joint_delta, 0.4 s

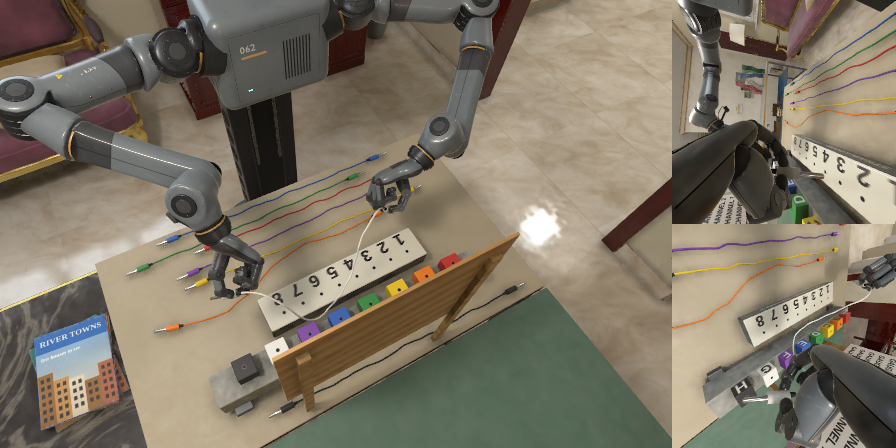R joints 46 95 -52 131 64 -49 -51, 574 -299 1089, 69 -43 -58, 6 84 -54, 0, tips 15 34 107, 25 55 108, 6 45 63, -14 43 56. L joints 58 80 -79 111 -33 31 45, 510 86 1036, 57 -37 -73, 49 87 -6, 0, tips 14 -34 107, 25 -54 109, 6 -45 63, -14 -42 56. Torso joints 722. Base. Camera 931 -297 1896, -44 26 -86, 47 88 3

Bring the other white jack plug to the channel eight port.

R430488527472330652658501t506523487i498479485m500500500r500500500 L439442543562523275499500t508477486i499521483m500500500r500500501 B500500500
